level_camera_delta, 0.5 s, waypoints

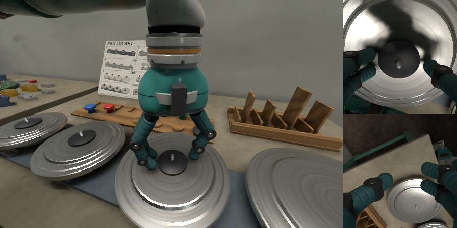R 470 -48 -46, 0 100 0, -64 0 -77, 33, tips 0 -17 145, 12 33 146, -12 33 146. L 3 166 153, 0 100 0, 99 0 12, 57, tips 0 37 146, 12 -36 146, -12 -37 147. Base. Head 19 29. Camera 233, 0 49 87, 100 0 0

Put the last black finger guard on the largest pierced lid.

R500499501500499499501i500501500m500500500 L518465530500500500501t500500500i500500500m500500500 B500500500 E499500
